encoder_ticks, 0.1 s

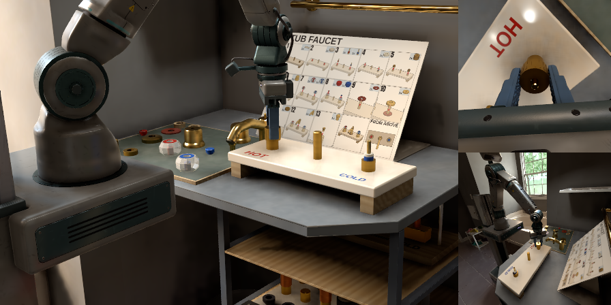R joints 26 36 25 111 -23 39 -123, 534 -51 100, 0 0 -100, 69 73 0, 35. Torso joints 567. Base. Camera -557 -961 496, 69 66 -30, 68 -73 -4
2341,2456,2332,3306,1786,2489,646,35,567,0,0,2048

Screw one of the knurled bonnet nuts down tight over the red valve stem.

2337,2463,2327,3305,1782,2482,650,25,567,0,0,2048
